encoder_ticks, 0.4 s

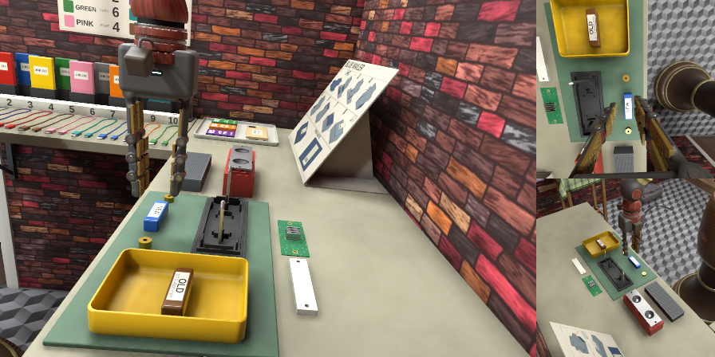R joints -9 24 31 90 0 35 -102, 597 88 84, 0 0 -100, -93 -36 0, 35. Torso joints 251. Camera 884 -328 286, -27 90 -35, 94 33 12
1948,2321,2402,3072,2046,2442,885,35,251

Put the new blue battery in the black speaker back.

1931,2326,2416,3082,2054,2416,894,35,251
